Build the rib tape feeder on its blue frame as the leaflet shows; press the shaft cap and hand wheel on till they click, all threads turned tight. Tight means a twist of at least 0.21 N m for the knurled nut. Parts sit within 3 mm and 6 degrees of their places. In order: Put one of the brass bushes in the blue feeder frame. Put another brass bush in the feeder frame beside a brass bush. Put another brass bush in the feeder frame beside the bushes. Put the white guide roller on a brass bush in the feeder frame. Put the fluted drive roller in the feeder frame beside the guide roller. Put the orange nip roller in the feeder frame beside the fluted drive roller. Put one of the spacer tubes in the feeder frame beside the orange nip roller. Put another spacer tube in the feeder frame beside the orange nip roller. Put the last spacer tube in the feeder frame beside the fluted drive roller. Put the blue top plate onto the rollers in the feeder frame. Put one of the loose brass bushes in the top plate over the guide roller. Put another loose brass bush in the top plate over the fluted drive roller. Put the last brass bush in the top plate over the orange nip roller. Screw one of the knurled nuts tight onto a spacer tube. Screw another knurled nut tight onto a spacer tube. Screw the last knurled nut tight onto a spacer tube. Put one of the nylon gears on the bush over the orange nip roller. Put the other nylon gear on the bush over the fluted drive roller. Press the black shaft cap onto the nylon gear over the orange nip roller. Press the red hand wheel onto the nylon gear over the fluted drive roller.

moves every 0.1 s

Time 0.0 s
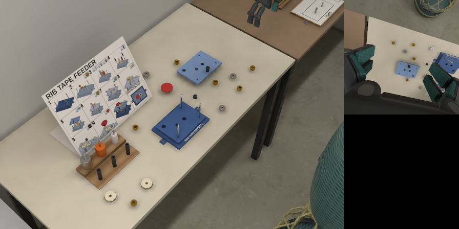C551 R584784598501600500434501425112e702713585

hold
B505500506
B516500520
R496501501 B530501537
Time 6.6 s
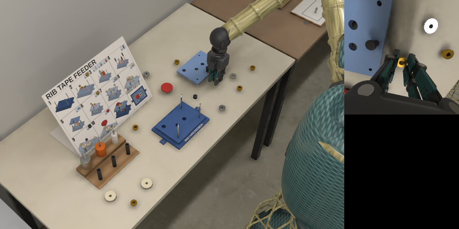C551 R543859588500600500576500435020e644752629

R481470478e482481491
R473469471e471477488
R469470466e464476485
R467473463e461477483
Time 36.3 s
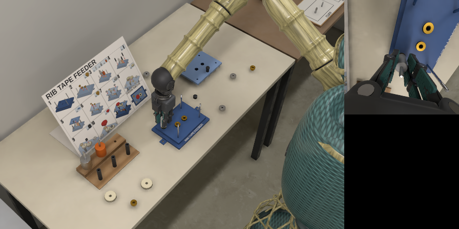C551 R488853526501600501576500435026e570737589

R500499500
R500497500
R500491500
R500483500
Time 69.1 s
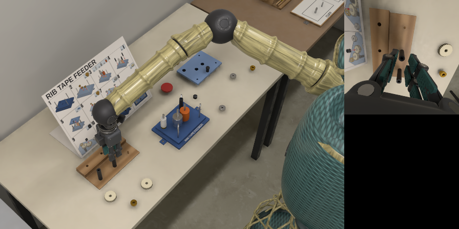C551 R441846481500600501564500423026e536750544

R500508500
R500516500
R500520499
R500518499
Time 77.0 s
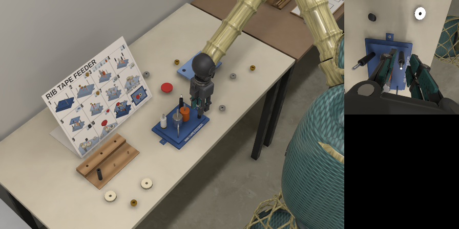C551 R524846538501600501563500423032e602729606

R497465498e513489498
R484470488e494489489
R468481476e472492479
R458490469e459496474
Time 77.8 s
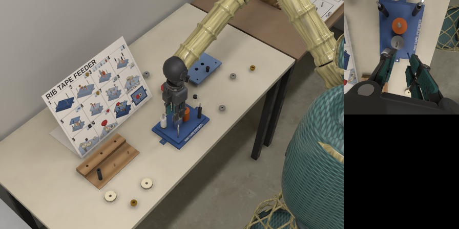C551 R497833517501600501563500423032e581725589

R457502468e461508470
R458503469e462510470
R457502469e464511469
R458503469e465513468
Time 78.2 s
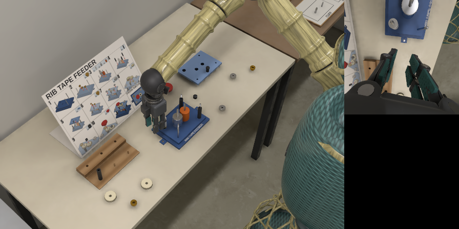C551 R478834503502600501563500423032e564729575

R457503468e466514467
R457504469e467516466
R458505469e469518466
R458505470e470519465
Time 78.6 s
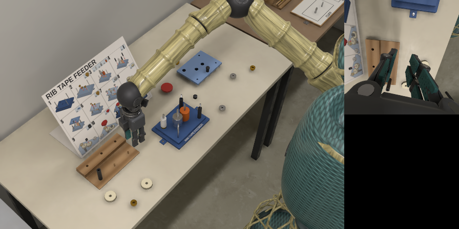C551 R460836489502600501563500423032e550736560

R457505469e470521463
R457506469e472522461
R458507469e473524459
R459508470e474527458
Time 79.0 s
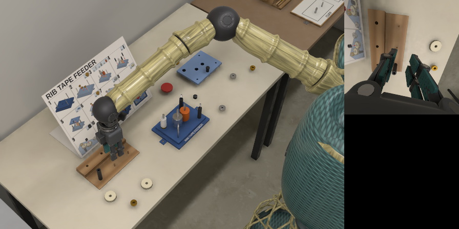C551 R443838477502600501563499423032e537746543

R461510472e477528459
R469513478e481526465
R479514485e488520476
R489513493500501501500
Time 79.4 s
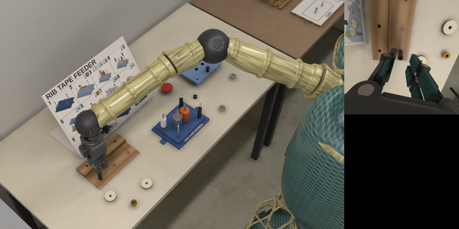C551 R429843466502600501563499423032e529758528

R496510499
R499506501
hold
hold
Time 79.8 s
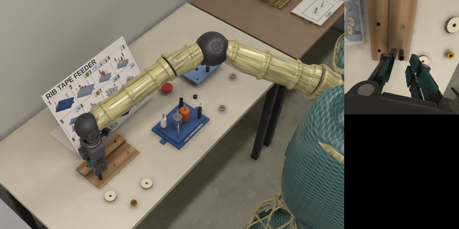C551 R429846466501600501563500422032e528760526

hold
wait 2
R501500501
hold
hold
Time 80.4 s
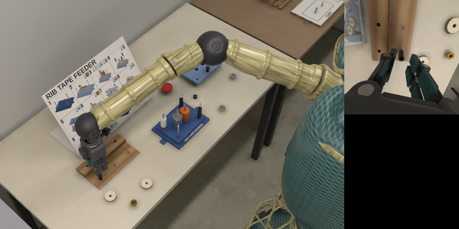C551 R429846467501600501563500422032e528759527

hold
R500508500
R500516500
R499520500
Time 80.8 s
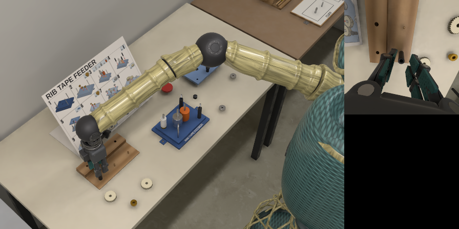C551 R429849467501600501563500422032e528761527

R499518500
R500512500
R501507500
R501503500
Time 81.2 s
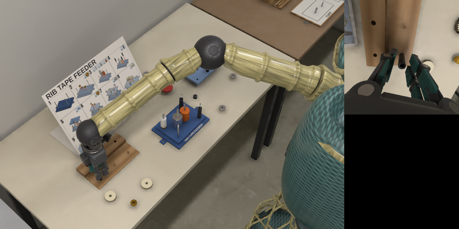C551 R429855467501600501563500422032e527764526

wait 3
R500500499
hold
R500500498e499504501
R500500499
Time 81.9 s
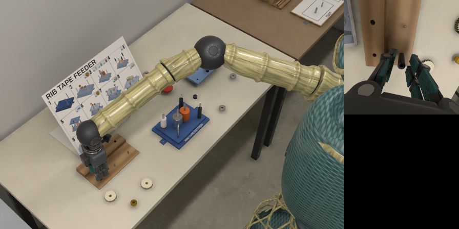C551 R429855467501600501563500422032e527765526

hold
hold
hold
R500500500500499500468
hold
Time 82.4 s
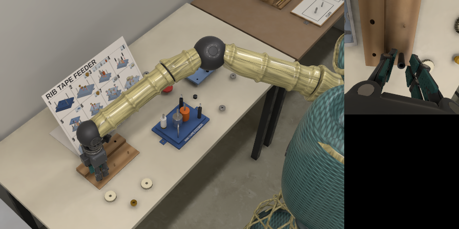C551 R429855466501600501563500423030e527765527

hold
hold
hold
hold
R500495500
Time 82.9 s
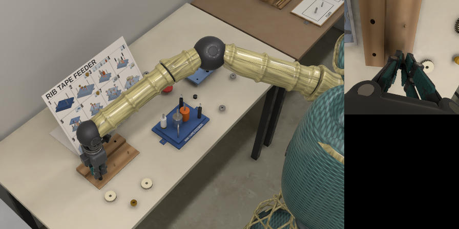C551 R429855467501600501564500423011e527765527

R500487500
R505478502
R512472506
R522471513
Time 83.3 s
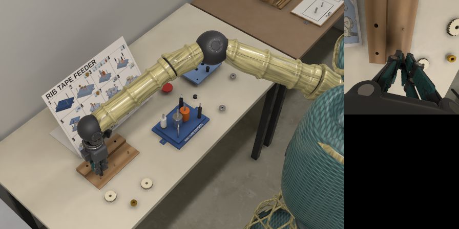C551 R430849467501600501564500423011e529758529

R532475520e520468535
R540478525e524468542
R542481526e526469540
R543482526e528470538
